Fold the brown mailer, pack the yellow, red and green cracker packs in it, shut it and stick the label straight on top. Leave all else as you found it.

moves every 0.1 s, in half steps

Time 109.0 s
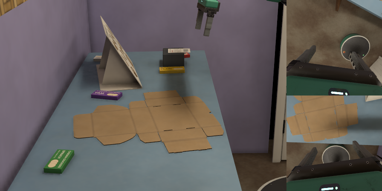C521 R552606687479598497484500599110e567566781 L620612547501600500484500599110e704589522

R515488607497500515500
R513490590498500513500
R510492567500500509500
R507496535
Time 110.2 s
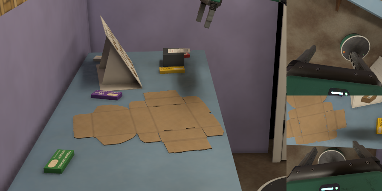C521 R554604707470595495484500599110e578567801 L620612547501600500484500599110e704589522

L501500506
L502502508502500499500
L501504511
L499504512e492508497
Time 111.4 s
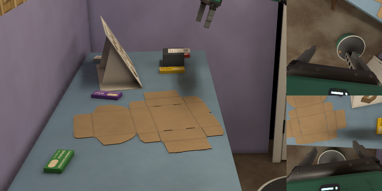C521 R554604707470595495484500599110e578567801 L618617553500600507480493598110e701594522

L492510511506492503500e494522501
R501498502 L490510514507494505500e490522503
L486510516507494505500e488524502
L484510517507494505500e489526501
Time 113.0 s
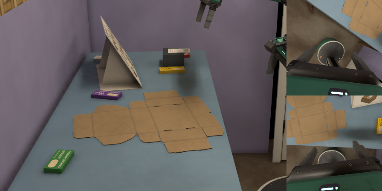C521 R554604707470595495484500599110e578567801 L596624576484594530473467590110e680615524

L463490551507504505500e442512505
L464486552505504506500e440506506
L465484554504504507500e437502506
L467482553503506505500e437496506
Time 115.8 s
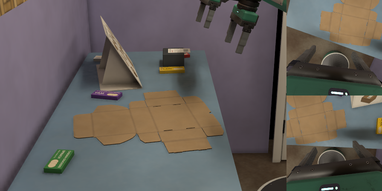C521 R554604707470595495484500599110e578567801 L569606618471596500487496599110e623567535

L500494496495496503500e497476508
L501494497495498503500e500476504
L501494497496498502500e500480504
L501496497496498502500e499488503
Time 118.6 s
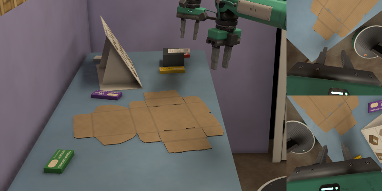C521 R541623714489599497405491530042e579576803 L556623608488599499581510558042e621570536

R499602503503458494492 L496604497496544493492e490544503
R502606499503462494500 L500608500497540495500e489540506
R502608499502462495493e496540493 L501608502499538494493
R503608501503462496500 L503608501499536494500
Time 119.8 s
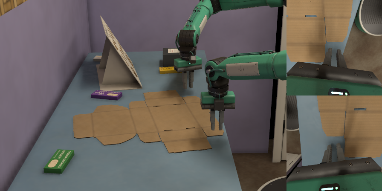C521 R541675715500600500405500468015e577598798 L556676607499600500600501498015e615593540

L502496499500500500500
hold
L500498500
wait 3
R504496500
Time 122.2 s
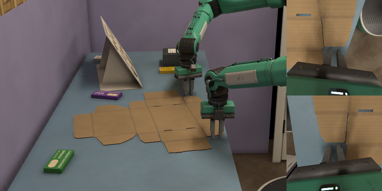C521 R541683712500600500405500468015e576602795 L557685608500600499600500498015e614597542

R503500492 L501502515
R503500494498498501500 L502502512502500504500
R503498494495498512500 L502500508502500512500
R504496495491500523500 L502498508501500524500
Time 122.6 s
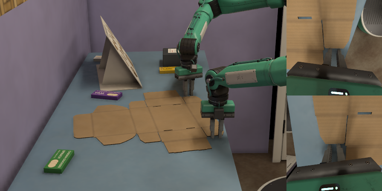C521 R541683712497600499405497468015e576602796 L556684609496600499600504498015e614597542

R504494495490500528500 L502498508502500530500
R503494494489502526500 L502498508504498529500
R503496494493514517500 L503498510503484519500
R505498493497528506500 L504500512502470508500
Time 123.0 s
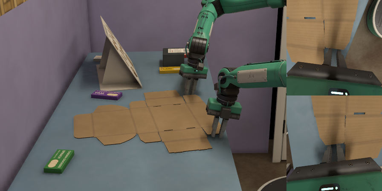C521 R541683711480598495406479473015e580603800 L557684609478598498598522503015e619598539

R504498495498538501500 L503500510503462501500
R505496497497538499500e493502490 L505500509503464496500
R504492498499524489500 L504496507505476488500e482498514
R502488495500510478500 L500490509509490482500
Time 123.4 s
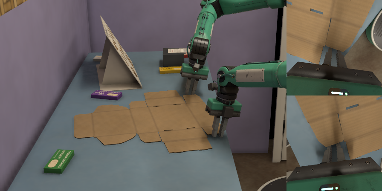C521 R542682712482598500402482495015e579604798 L557684610483598494595518526015e617600541

R503482492500502473500 L498482510509498477500
R503480489499498476500 L501480511509502477500
R504478487498490483500 L501478515507510483500
R502478483497484490500 L499476519506516490500
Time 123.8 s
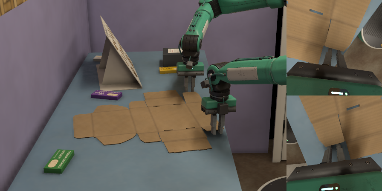C521 R542680711497600500400497495015e576602796 L557681610496600498596504526015e614597542

R503476480493484495500 L498474522510516497500
R505474475487488498500 L498474526512512501500
R507474469485494497500 L497474533515508503500
R507476462482498496500 L496476540518504504500
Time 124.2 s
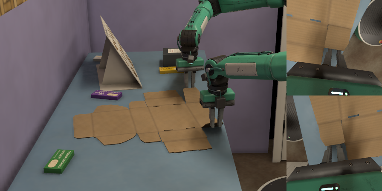C521 R542673707501600494401500485015e576600795 L556675614498600505599501516015e614596542

R507480453480500497500 L494480548520500503500
R510482450478500498500 L494482553522500502500
R511486443476500497500 L493486560524500503500
R512492440473500496500 L493492560527500504500e494516510
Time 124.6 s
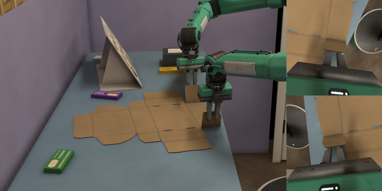C521 R544670697504598480401501485015e576603794 L554672625496598520599500516015e613598543

R511504438476500497500 L493502560525500505500
R512518440481500499500 L492516558520500503500
R509530448488500499500 L494530553513500502500
R507538458 L494538544
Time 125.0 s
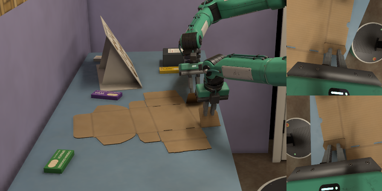C521 R546673684506594466401500484015e575608790 L553675637494594533599500516015e611603547

R508540471e491522469 L498540530
R506538481e493516479 L499538519
R503526492 L500526509
R503514496 L502514504
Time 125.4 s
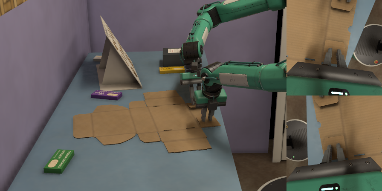C521 R546681680506594466401500485015e573612786 L552682642494594534599501516015e609608550

R502510499
hold
hold
R502478499 L502478504
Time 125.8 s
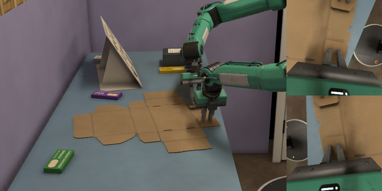C521 R546681680505594466401500485015e573612785 L552682642494594534599501516015e609608551

R502444499 L504444503e495470494
R502408499 L502408499500500500500
R497398504 L499398494
R465422516505496502500 L473424474493504499500
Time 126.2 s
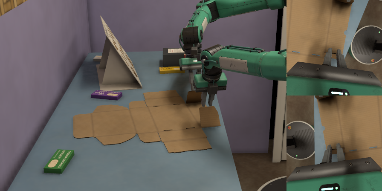C521 R545663680505594466401500484015e572605787 L551664641494594533599501516015e608600548

R429460532513494502500e484464486 L441460447488506499500
R404488541515492503500e481470476 L420486433484508499500
R396496543515492503500 L415496427483508498500
R397498545516492505500 L416498429483508498500
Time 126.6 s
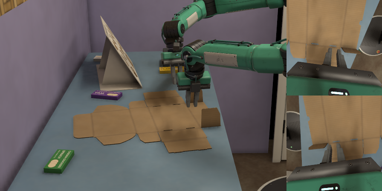C521 R525660688505597477402500479015e569599784 L534662627497597523599500510015e604595551

R398498546518492504500 L417496428482508500500e469482532
R399498544518492504500 L416498426482508500500e466482538
R399498544516492505500 L415498427482508500500e461488547
R397500545517492507500 L415500427482510500500e459494555
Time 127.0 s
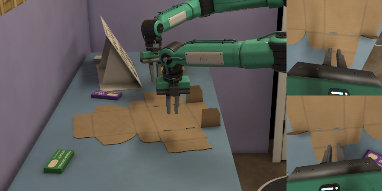C521 R503660698503599489404500473015e565596775 L516662611499599511600500504015e598592558

R400504546517492507500 L417502428482508500500e461494559
R412522539514492506500 L428522436485506501500
R431542532513494504500 L442544449488506502500
R460564519 L466564470492504502500
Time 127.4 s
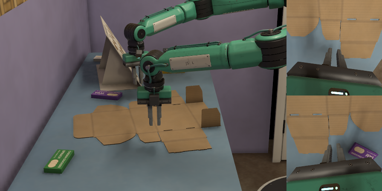C521 R487665705502600498405501468015e561596762 L503666600500600502600500499015e590593570

R483574507504498503500 L485574488
R499576503 L499576498496500502500
R503568501e504534469 L503568501
R503552501e503526471 L504552503
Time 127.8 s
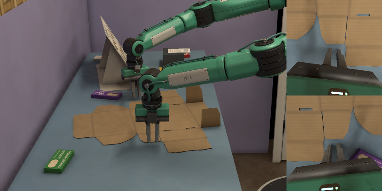C521 R485682706501600499405500467015e561603756 L501683598500600500600500498015e589601576

R502532499e500516475 L502534499
R504514498 L503514501
L503510501
hold
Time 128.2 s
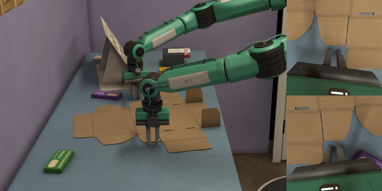C521 R485683706500600500405500468015e561604754 L501685598499600499600501498015e589603578

hold
R502504495 L499504507
R499500489 L498502513
R501500484 L498500517
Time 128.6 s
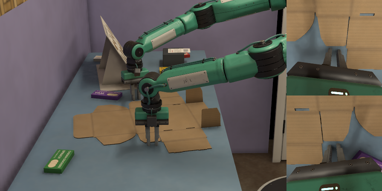C521 R484683705500600500405500468015e561604753 L501685599500600499600500498015e588603579

R503500485 L499502516503500501500
R506500486 L501502515
R505500488498500501500 L501502515502500504500
R503498492497500511500 L502500512502500512500
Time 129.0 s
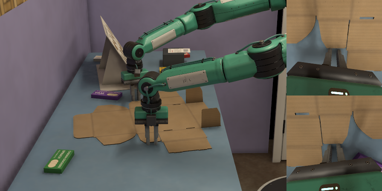C521 R484683703499600500405499468015e561605752 L500685600498600499600502498015e588603579

R504496495491500523500 L503498510503500523500e521492453
R504494495490500528500 L503496510502500530500
R504494495489502526500 L503496510502498530500
R505496493493514517500 L504498512503486519500
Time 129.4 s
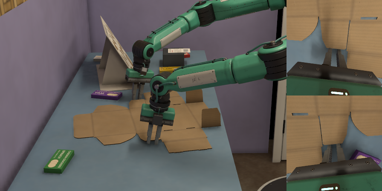C521 R484682703481598494407480470015e563604765 L500684600479598499598521500015e593601568

R505498493497530506500 L504500512504470507500
R506498495498538501500 L504500512503462501500
R505496497499538498500 L505498509503462496500
R505492497499524489500 L505494509505476488500
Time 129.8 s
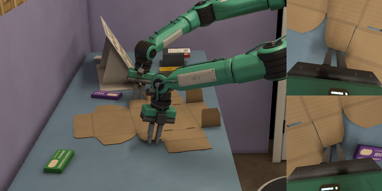C521 R485682703480598499402480495015e563604765 L501684601481598494595520525015e593601568

R504488495501510479500 L503490510508490480500
R503482492500502473500 L501484511508498476500
R503478489498498474500 L502480512508502476500
R504476487497490481500 L502476517507510483500
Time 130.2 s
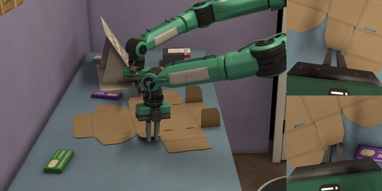C521 R485679703497600500400497495015e561604757 L501681601497600497597504526015e589601575

R505476484499484489500 L501476520507516492500
R507474478495484496500e494486476 L500474522508516498500
R507472474487488498500 L499472528512514501500
R508474469483494498500 L498472535517508502500
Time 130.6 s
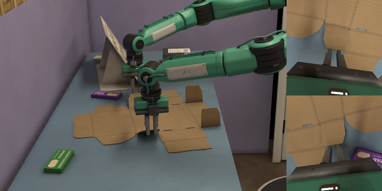C521 R485674700501600496401500486015e560601755 L500676604499600503599501516015e588599577

R510478463483498498500 L498476539517504502500
R509482452480498497500 L496482549520500503500
R509482448478500498500 L495482555522500502500e495506516
R512484442476500497500 L495484559524500503500e493504517
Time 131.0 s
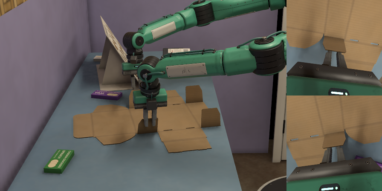C521 R487670689503598482401500485015e561602754 L498672614497598518599500516015e588600577

R513490439473500496500 L494488562525500505500
R513504439476500497500 L494502562525500505500
R511516443480500497500 L493516560522500502500
R510528450 L495530550
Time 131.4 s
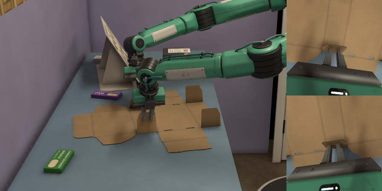C521 R489671678506594468401501484015e561606751 L497673625495595532599500516015e587603580

R509538457496500500500 L496538545
R509542470 L499542532501500502500
R507538483 L501538520
R504526491 L502526508
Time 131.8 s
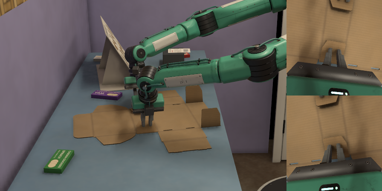C521 R490680671506594466401500484015e562611744 L496682633494594534599500516015e586608587

R503512496 L502512504
R504510498 L503508501
hold
hold
R504478498e495484498 L503478501
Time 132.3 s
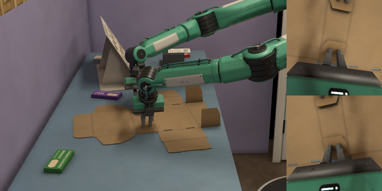C521 R490681671505594466401500484015e562611743 L496682633494594534599501516015e586609588

R504446498 L503446501
R502410499 L503410501
R506398508 L511398494e497450472
R516418539505498502500 L528420467493504499500e510452454
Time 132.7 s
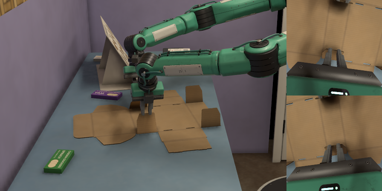C521 R489669671505594466401500484015e560603748 L496670633494594534599501516015e586601582

R525452575513494502500 L546454438488506499500
R532484596515492503500 L559482418486508498500
R534494604515492503500e515486585 L563492409483508498500
R536500608517492502500e521484584 L566500407481510499500
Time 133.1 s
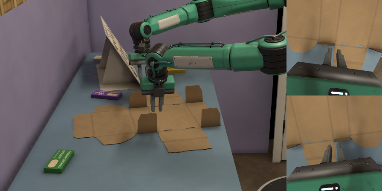C521 R494660686504596474402499481015e562599766 L505662620496597526599502511015e593596566

R534498609518490504500e523484578 L566500409481510499500
R536498608518490504500e525488575 L565500408483508498500
R534498609517492502500e529486573 L565498408483508498500
R533498607517492502500e531488567 L563498409483508498500
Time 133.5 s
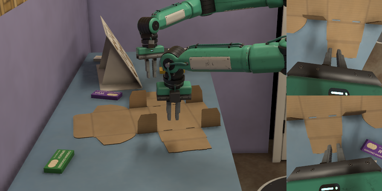C521 R502660712502599488404499474015e568596784 L520662598498599512600502504015e604592551

R533504602517492502500e533488564 L562506411483508498500
R529526586515492503500 L553526425486508498500
R522548568513494502500 L542548442488506499500
R513566538 L524566467e511520494
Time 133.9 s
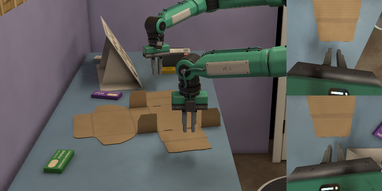C521 R508665730500600499405500468015e575595795 L531667582499600501600501498015e614592542

R504572516 L507574487
R502572504 L501572497
R503564501 L503564501
R503546501 L503546501
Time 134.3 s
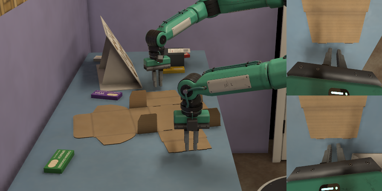C521 R508680732501600500405501468015e575601794 L532682580500600500600500498015e613598543

R504530500 L503528501
R502514499 L503514501
hold
hold
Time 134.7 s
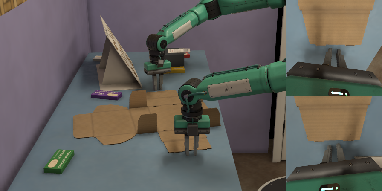C521 R508683733500600500405500468015e575603793 L532685580499600500600501498015e613600544

R503502494 L503504510500500500500
R505498488 L502500517
R505498484 L502500521
R506500486 L501500520
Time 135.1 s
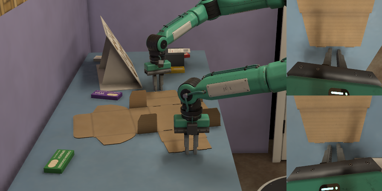C521 R509683731500600500405500468015e575603793 L532685582500600499600500498015e612600544

R505500488 L502500517
R504500491498498501500 L500500513501500502500
R503498494497498511500 L500500509502500512500
R503496494491500523500e514492527 L500498509503500523500
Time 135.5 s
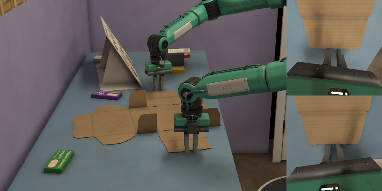C521 R509683730497600499405497468015e575603793 L532685583497600499600503498015e613600544

R503494494490500528500 L502496508502500530500e531496473
R503494494489502526500 L500496509502498530500
R504496491493514517500 L501498511501486520500
R505498493495528507500 L504500512502470508500
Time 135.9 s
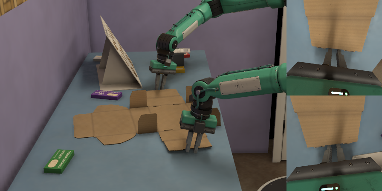C521 R509683730480598495406479473015e580602800 L532684583478598498598522502015e619599539

R505498493498538501500 L503500510503462501500
R505496497498538496500 L502498508504462498500
R503490496499524489500 L502492508506476490500
R502482495499510480500 L500484509508490480500
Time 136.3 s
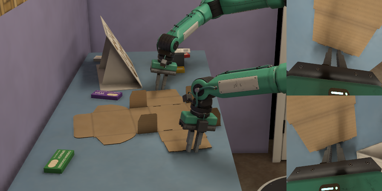C521 R510682730482598499402482496015e579603799 L533684584482598494595519526015e618600540

R503472492500502475500 L500474509509498475500
R503466489500498473500 L500466513510502477500
R503458485499492480500 L499456516507510483500
R503450480497484490500 L499448521504518491500
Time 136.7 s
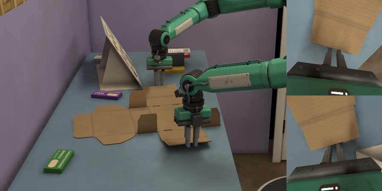C521 R510677729497600500400497495015e575601794 L532679584497600498596504526015e613598543

R505442475498484496500 L498442526503516496500e486472507
R507438467496488497500 L497436533504512500500
R508432455493492499500 L495432543507508501500
R509430448490496498500e487478484 L495430555510504502500
